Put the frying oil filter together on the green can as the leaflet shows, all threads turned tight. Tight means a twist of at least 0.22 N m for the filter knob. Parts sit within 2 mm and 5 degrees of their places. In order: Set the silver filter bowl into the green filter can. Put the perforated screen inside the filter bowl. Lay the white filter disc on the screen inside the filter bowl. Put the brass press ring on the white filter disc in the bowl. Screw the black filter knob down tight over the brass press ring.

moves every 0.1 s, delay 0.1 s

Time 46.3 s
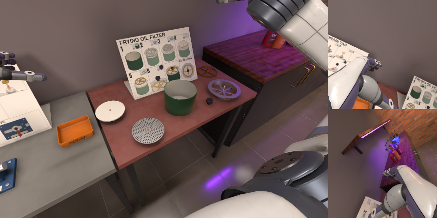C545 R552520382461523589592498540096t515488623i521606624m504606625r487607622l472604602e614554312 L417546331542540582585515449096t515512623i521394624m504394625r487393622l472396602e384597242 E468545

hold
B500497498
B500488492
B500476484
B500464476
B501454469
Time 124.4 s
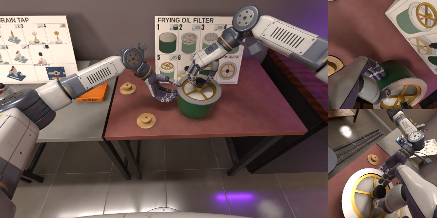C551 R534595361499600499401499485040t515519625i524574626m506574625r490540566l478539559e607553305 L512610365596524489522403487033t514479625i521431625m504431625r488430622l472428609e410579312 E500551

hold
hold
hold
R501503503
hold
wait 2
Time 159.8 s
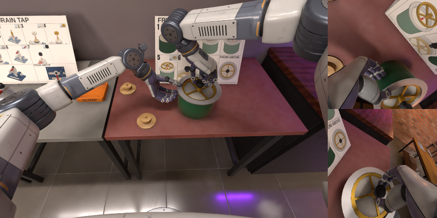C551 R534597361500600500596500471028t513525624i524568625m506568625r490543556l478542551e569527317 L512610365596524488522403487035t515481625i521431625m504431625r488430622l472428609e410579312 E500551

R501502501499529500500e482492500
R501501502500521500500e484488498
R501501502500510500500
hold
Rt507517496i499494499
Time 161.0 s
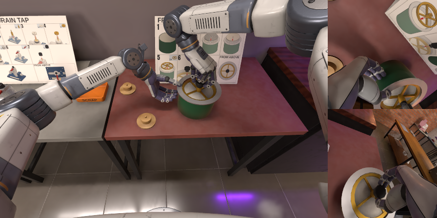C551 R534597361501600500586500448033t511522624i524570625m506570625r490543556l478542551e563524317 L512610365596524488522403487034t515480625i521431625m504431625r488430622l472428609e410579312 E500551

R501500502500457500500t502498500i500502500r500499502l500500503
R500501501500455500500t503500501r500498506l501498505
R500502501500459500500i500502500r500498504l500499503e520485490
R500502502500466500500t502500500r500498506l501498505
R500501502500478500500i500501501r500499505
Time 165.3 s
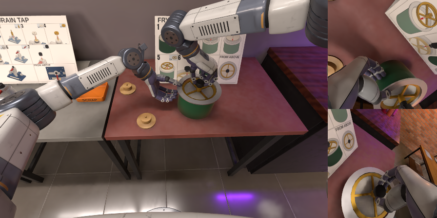C551 R534597361500600501600500490027t513525624i524567625m505567625r490543556l478542551e567519315 L512610365596524489522403487034t515480625i521431625m504431625r488430622l472428609e410579312 E500551

R500501502499505500500
R500502503499507500500
R500502503499507500500t512527491m500488496
Rt512525492i498486496m500489496
R501502502500502500500
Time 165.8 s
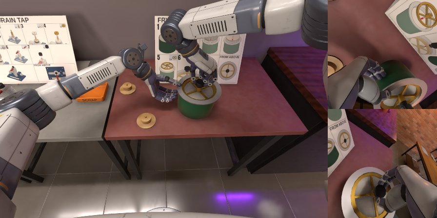C551 R534597361500600500598500483027t513526624i524567625m506567625r490543556l478542551e566521316 L512610365596524489522403487034t515480625i521431625m504431625r488430622l472428609e410579312 E500551

Rt512524492m500489496
Rm500490496
Rt512523493i497487496
R501502503499503500500 Lt500470492
R501502503499505500500t512524492i497486496
R500502503500506499500
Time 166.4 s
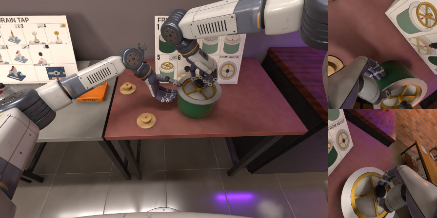C551 R534597361500600500598500481027t514525624i524567625m506567625r490543556l478542551e566521316 L512610365596524489522403487034t515480625i521431625m504431625r488430622l472428609e410579312 E500551

R500502503500505499500
R501502503500504500500t512526492i497485496m500489496
hold
hold
hold
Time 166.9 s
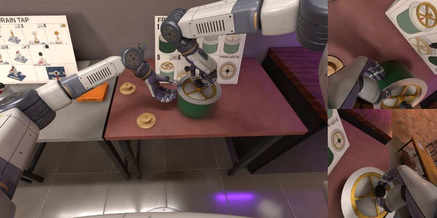C551 R534597361500600500597500475027t513525624i524567626m506567625r490543556l478542551e565521316 L512610365596524489522403487034t515480625i521431625m504431625r488430622l472428609e410579312 E500551

R501502503500500500500t507513497i498493498m500494498
Rt500500499i500500499m500499500e498497499
R500502503500500500500t500498500i500502500m500502500
Rt501497500i500504500m500504500
R500502503499499500500t502492500i500510500m500509500r500499502l500499501
Rt502493500m500510500r500500504l500499504
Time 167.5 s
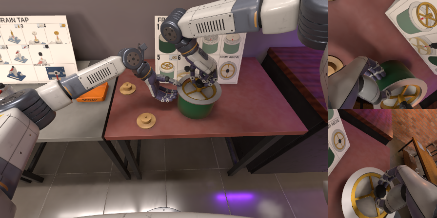C551 R534597361500600500597500475034t513522624i524570626m506571625r490543556l478542551e565521316 L512610365596524489522403487035t514481625i521431625m504431625r488430622l472428609e410579312 E500551

R501501502500499500500t501496500i500505500m500505500r500499504l500499503
Rr500497504l501499505
Ri499499500m500498500r500498504l501499504
R500502502t501501500r500498504l501499504
Rr500500502l500500502
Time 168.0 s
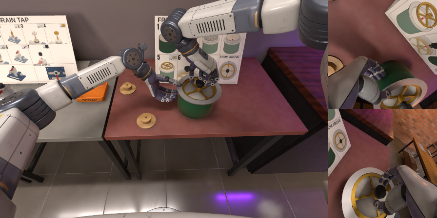C551 R534597361500600500597500477045t514517624i524577625m506577625r490540563l479539557e565520315 L512610365596524489522403487035t514481625i521431625m504431625r488430622l472428609e410579312 E500551

Rr500500502l500500502
R500500502t500490500i500510500m500511500l500500501 L499510499t501469491
R500499502r500500502 L499508499
R500496502 L499505500
R500493501 L499502500
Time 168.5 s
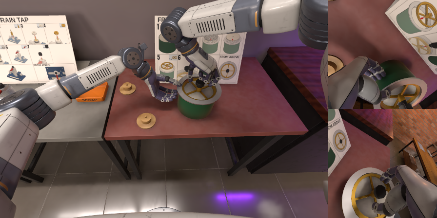C551 R534596361500600500597500477062t515509624i523585626m506586625r490540566l479539560e565520315 L512610365596524488523403487033t515479624i521431625m504431625r488430622l472428609e410578312 E500551

R501485500 L494497501
R502476499 L485491502t501475492
R509470492500494500500 L473485501t501479493
R520470481500484500500 L465478497t501487496
R531472470500477500500e547468470 L465468489t500515505
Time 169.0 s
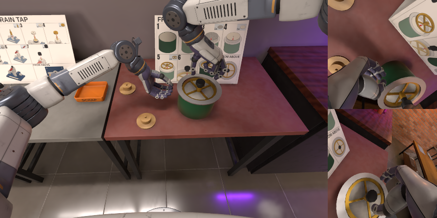C551 R537585358500600500599500483065t515507624i523586625m506587625r490540566l479539560e568515311 L505604364596526488524404488006t515452617i521431625m504431625r488430622l472428609e406576310 E500551

R538476463500473500500 L470462480t499522507
R538480463499473500500 L475462478t500520505
R533484468499477500500 L479469481t500511502
R525488476499482500500 L483476486t500505501
R517492483499487500500 L488483490
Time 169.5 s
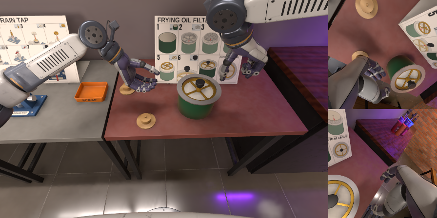C551 R555574341500600500596500527065t515507624i523586625m506587625r490540566l479539560e595503293 L490586356596526489525404488028t515474624i521431625m504431625r488430622l472428609e391569303 E500551

R510496490500492500500 L493490494
hold
L499500500
Le499497500
hold
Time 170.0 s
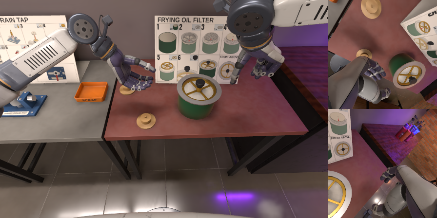C551 R558572337499600500593500537065t515507624i523586625m506587625r490540566l479539560e604504286 L487583353596526488524404488030t515476624i521431625m504431625r488430622l472428609e388567301 E500551

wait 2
R500500500
hold
R500498499
R500498498
hold
